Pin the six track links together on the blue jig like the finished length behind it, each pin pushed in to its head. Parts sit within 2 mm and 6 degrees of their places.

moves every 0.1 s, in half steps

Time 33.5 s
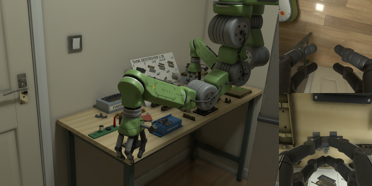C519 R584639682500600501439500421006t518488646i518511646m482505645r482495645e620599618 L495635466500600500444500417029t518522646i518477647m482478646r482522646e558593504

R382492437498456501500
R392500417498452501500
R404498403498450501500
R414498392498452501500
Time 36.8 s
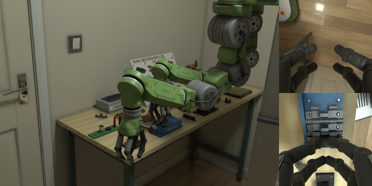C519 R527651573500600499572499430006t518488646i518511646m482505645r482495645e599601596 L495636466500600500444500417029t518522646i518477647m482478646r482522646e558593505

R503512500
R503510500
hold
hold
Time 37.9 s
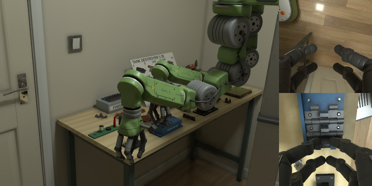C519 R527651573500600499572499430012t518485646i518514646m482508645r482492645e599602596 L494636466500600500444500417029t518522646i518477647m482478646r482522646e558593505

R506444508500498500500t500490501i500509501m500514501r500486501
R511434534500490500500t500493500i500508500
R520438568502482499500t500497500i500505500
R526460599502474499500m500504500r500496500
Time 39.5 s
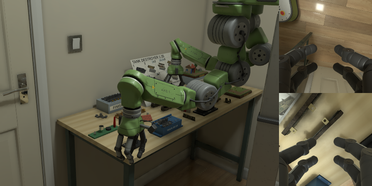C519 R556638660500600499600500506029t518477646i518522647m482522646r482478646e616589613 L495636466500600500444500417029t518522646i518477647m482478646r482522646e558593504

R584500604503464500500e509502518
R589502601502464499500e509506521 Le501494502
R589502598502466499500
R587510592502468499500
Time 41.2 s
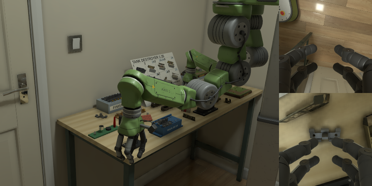C519 R583659690500600501591500542020t518481646i518518647m482519646r482481646e619596621 L495636466500600500444500417029t518522646i518477647m482478646r482522646e558592505

R502532499t500504500i500495500m500496500r500504500
R503518500t500504500i500495500m500496500r500504500
R503506500t500504500i500495500m500496500r500504500
Rt500504500i500495500m500496500r500504500
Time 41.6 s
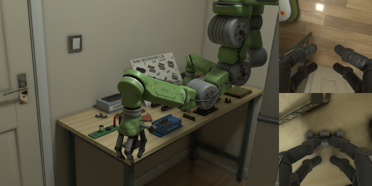C519 R583664690500600501591500542010t518486646i518512647m482514646r482486646e619598621 L495635466500600500444500417029t518522646i518477647m482478646r482522646e558592505

Rt500499500i500499500m500495500r500504500
Rt500499500m500495500r500505500
Ri500500499m500495500r500505500
Rm500495500r500505500
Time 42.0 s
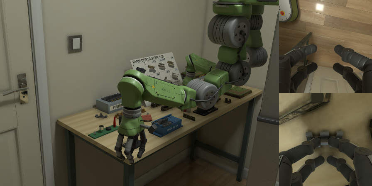C519 R583664690500600501591500542011t518485647i518512647m482509647r482491647e619598621 L495636466500600500444500417029t518522646i518477647m482478646r482522646e558592505

Rm500495500r500505500
Rt500505499i500493498m500495498r500505498
Rt500512495i500483493m500486492r500514492
Rt500517492i500475488m500478487r500522487
Rt500517492i500475487m500478487r500522487
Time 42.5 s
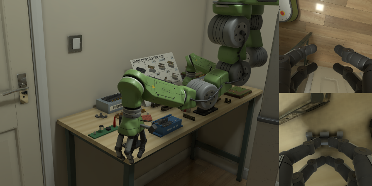C519 R583664690500600501591500542006t518487646i518510646m482505646r482495646e619598621 L495635466500600500444500417029t518522646i518477647m482478646r482522646e558592505

R501496502
R501492502
R502484499
R502464499
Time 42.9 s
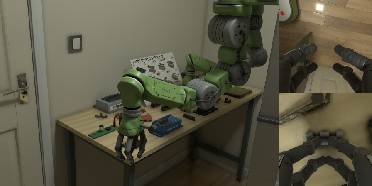C519 R583662690500600501591500542006t518487646i518510646m482505645r482495645e619597621 L495635466500600500444500417029t518522646i518477647m482478646r482522646e558592505

R503440500
R502416499
R502404499
R502416499
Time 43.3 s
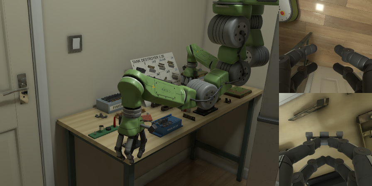C519 R583646690500600501591500542006t518487646i518510646m482505645r482495645e619592621 L495635466500600500444500417029t518522646i518477647m482478646r482522646e558592505

R503438500
R501466502
hold
hold
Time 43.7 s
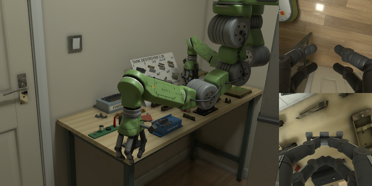C519 R583638690500600501591500542006t518487646i518510646m482505645r482495645e618588622 L495636466500600500444500417029t518522646i518477647m482478646r482522646e558592505

hold
R484500479
R463498455e498510484
R440498433e496516475 Le500500500
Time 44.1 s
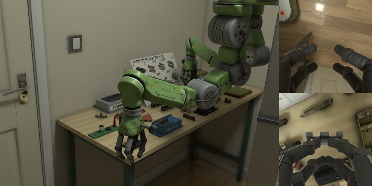C519 R579638686500600501591500542006t518487646i518510646m482505645r482495645e618589620 L495635466500600500444500417029t518522646i518477647m482478646r482522646e558592505

R426500418
R419500409498500501500
R417500407
R419500406
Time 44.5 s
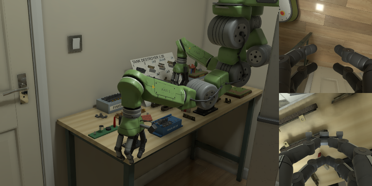C519 R562638668500600501591499542006t518487646i518510646m482505645r482495645e617591615 L495636466500600500444500417029t518522646i518477647m482478646r482522646e558592505

R421500405
R433498398e488498484
R456498392
R505500392
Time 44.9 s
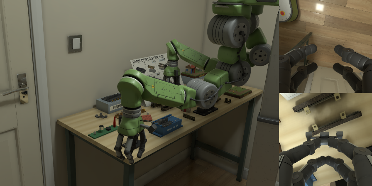C519 R548638646500600501591499542006t518487646i518510646m482505645r482495645e615591611 L494635466500600500444500417029t518522646i518477647m482478646r482522646e558592505

R550500395496500501500
R576498403
R582500416
R568500437
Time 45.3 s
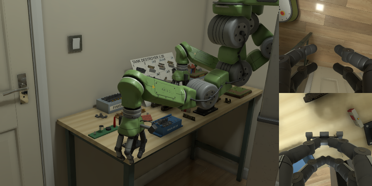C519 R560638625499600500591500542006t518487646i518510646m482505645r482495645e632593603 L495636465500600500444500417029t518522646i518477647m482478646r482522646e558592505

R548502458
R524502479
hold
hold
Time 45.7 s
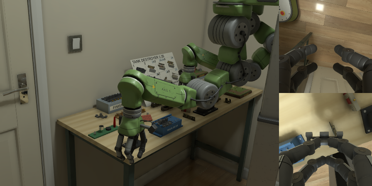C519 R566638619500600500591500542006t518487646i518510646m482505645r482495645e639592602 L495636466500600500444500417029t518522646i518477647m482478646r482522646e558592505

hold
R503498500
R503488500e500496500 L503488500e500492500
R503472500e498482501 L503472500e500478500
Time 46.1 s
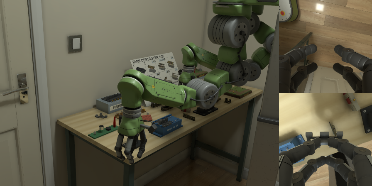C519 R566637619500600500591500542006t518487646i518510646m482505645r482495645e639592602 L495635466500600500444500417029t518522646i518477647m482478646r482522646e558591505

R503458500e498466501 L503456500e499464498
R503454500e498460501 L501452502e499458498
R503460500e500460500 L501458502e500460500
R501462502e500460500 L503460500e500462500
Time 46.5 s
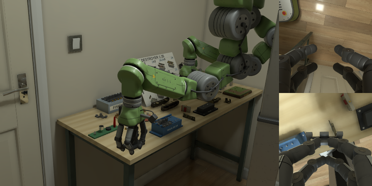C519 R566628619500600500591500542006t518487646i518510646m482505645r482495645e639584602 L495626466500600500444500417029t518522646i518477647m482478646r482522646e558583505

R501466502e500464500 L503466500e500464500
R503480500e503474500 L503480500e503474500
Re503488500
hold
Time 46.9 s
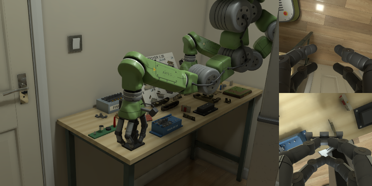C519 R566624619500600500591500542006t518487646i518510646m482505645r482495645e639579602 L495621466500600500444500417029t518522646i518477647m482478646r482522646e558578505

hold
hold
hold
B505498500
B516496500
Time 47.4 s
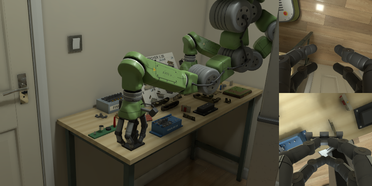C519 R566624619500600500591500542006t518487646i518510646m482505645r482495645e639579603 L495621466500600500444500417029t518522646i518477647m482478646r482522646e558578505

B530493500
B541491500
B549489500
B552488499
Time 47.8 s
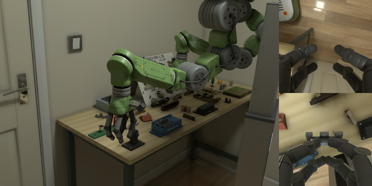C519 R554624630500600500591500542006t518487646i518510646m482505645r482495645e626579613 L483621476500600500444500417029t518522646i518477647m482478646r482522646e546578516

B550489499
B543490500
B532493500
B520495500
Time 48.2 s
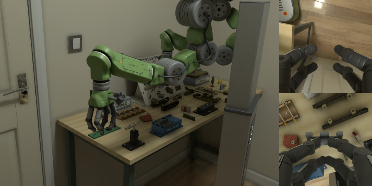C519 R538624644500600499591500542006t518487646i518510646m482505645r482495645e613579626 L467622490501600500444500417029t518522646i518477647m482478646r482522646e532578528

hold
L506498495
hold
hold
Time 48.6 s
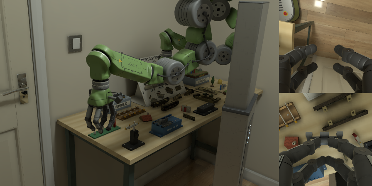C519 R539624644500600500591500542006t518487646i518510646m482505645r482495645e612579627 L467621490500600500444500417029t518522646i518477647m482478646r482522646e530578530

hold
R495502506
hold
hold
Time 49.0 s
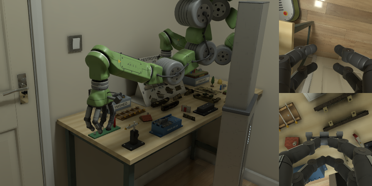C519 R538624645500600499591500542006t518487646i518510646m482505645r482495645e611579627 L466622491500600500444500417029t518522646i518477647m482478646r482522646e530578530

hold
hold
R506504478500478500500
R507512454500452500500e516510508 Le500498500
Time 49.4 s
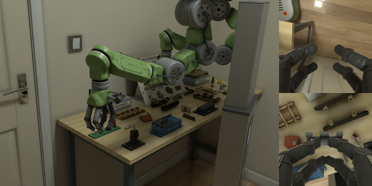C519 R538624643500600500588500547006t518487646i518510646m482505645r482495645e611579627 L466621491500600500444500417029t518522646i518477647m482478646r482522646e530578530

R512518430500426500500
R514522413500408500500
R516526404500398500500
R517526398498394501500
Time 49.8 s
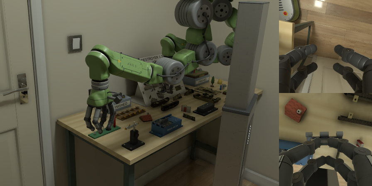C519 R540629625501600501543499590006t518487646i518510646m482505645r482495645e616580631 L466621491500600500444500417029t518522646i518477647m482478646r482522646e530578530

R515524399498396501500
R515524405497400500500
R514524411497406500500
R513524419497414500500
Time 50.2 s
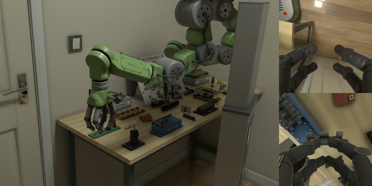C519 R543634605500600501472499596006t518487646i518510646m482505645r482495645e613581636 L466621491500600500444500417029t518522646i518477647m482478646r482522646e530578530

R512528430497426500500
R509532443497438500500
R505536458497454500500
R502536476497472502500
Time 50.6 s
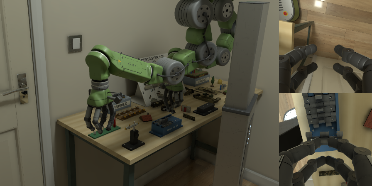C519 R545641592501600501432500573006t518487646i518510646m482505645r482495645e607583636 L466621491500600500444500417029t518522646i518477647m482478646r482522646e530578530

R500530490498486501500
R500520500
R501510502
Re502528503
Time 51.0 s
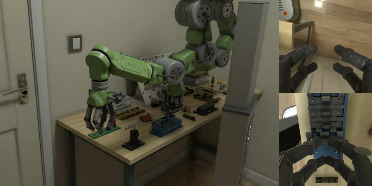C519 R545646591500600501427500569006t518487646i518510646m482505645r482495645e607585636 L466621491500600500444500417029t518522646i518477647m482478646r482522646e530578530

hold
hold
Re503512500
hold
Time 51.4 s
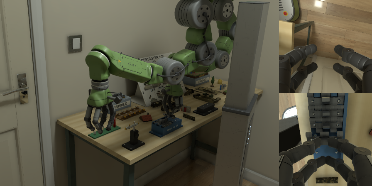C519 R545646591500600500427500569006t518487646i518510646m482505645r482495645e607587636 L466621491500600500444500417029t518522646i518477647m482478646r482522646e530578530

hold
R500510503498502501500
R498520504
R498522504
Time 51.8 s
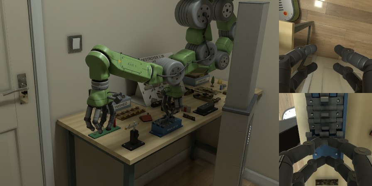C519 R544648591500600500428500569006t518487646i518510646m482505645r482495645e607588636 L466621491500600500444500417029t518522646i518477647m482478646r482522646e530578530

R500514503
R501508502
R501506502
R501510502500500500500
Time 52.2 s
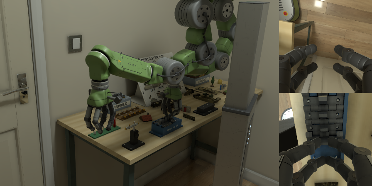C519 R544651592500600500428500569006t518487646i518510646m482505645r482495645e607589636 L466621491500600500444500417029t518522646i518477647m482478646r482522646e530578530

R501514502
R502512503
hold
hold
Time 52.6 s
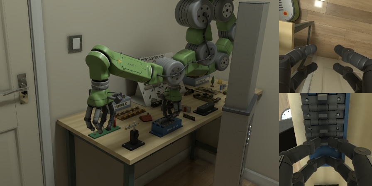C519 R544653592500600500428500569006t518487646i518509646m482505645r482495645e607589636 L466621491500600500444500417029t518522646i518477647m482478646r482522646e530578530

R501500502t500509497i500488495m500489495r500511495
R501498502t500499500i500499500m500499500r500501500
Ri500501500m500501500r500499500
Rt500499500i500501500m500501500r500499500
R503498500t500499499i500502499m500502499r500498499
R503492500t500498499i500503499m500502499r500498499
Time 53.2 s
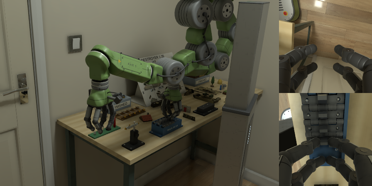C519 R544652592500600500428500569011t518484646i518512646m482508646r482492646e607589636 L466621491500600500444500417029t518522646i518477647m482478646r482522646e530578530

R499466498500504500500t500492500i500509500m500512500r500488500
R488442494500510500500i500510501m500514501r500487501
R454434477497534500500t500496500r500489501
R417440458494560499500
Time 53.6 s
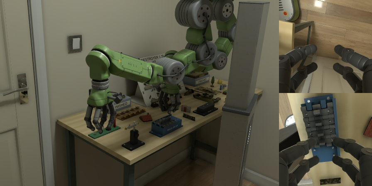C519 R537641588500600498441501581028t518477646i518521647m482521646r482480646e603587633 L466621491500600500444500417029t518522646i518477647m482478646r482522646e530578530

R390462446493578501500r500497500
R382488443493584501500m500501500
R380508441492586503500
R391522445494580505500
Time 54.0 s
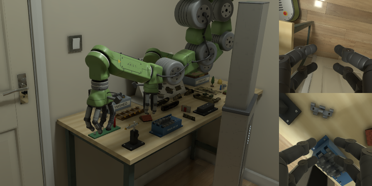C519 R512640576497600495498505600028t518478646i518522647m482522646r482478646e582588620 L466622491500600500444500417029t518522646i518477647m482478646r482522646e530578530

R421546460494560505500
R453562476495538504500
R481560489496520505500
R498542497
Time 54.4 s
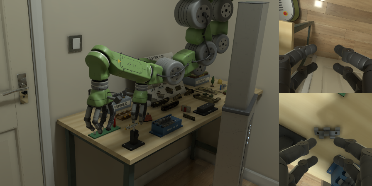C519 R502651571494600494523507597028t518478646i518522647m482522646r482477646e572590614 L466622491500600500444500417029t518522646i518477647m482478646r482522646e530578530

R504524499
R503508500
hold
hold
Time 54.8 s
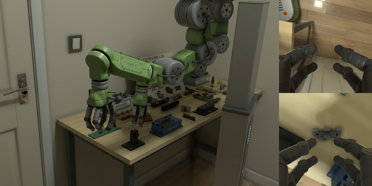C519 R502653571493600493523508597028t518478646i518522647m482522646r482477646e573591615 L466621491500600500444500417029t518522646i518477647m482478646r482522646e530578530

R504520502500498500500t500504500i500495500m500495500r500504500
R506538501500498497500
R506546501t500504500i500495500m500495500r500504500
R503544500t500504500i500495500m500495500r500504500
